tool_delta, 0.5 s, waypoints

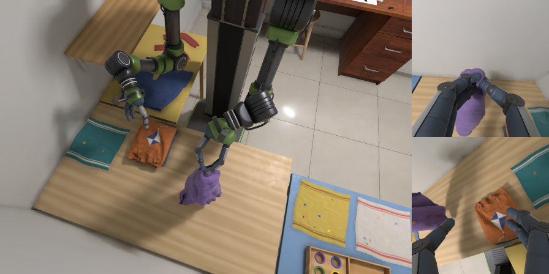R -273 782 415, -2 87 -50, -74 32 59, 92, tips 0 -55 145, 12 54 147, -12 54 147. L 5 602 169, -40 50 -77, -91 -11 40, 0, tips 0 6 146, 12 -7 147, -12 -5 147. Base. Camera 1081, 1 91 40, 100 -1 0

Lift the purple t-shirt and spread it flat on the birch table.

R500500500500500500501t500500500i500501500m500500500 L501500499500500500500t500476486i500519490m500519490 B500500500
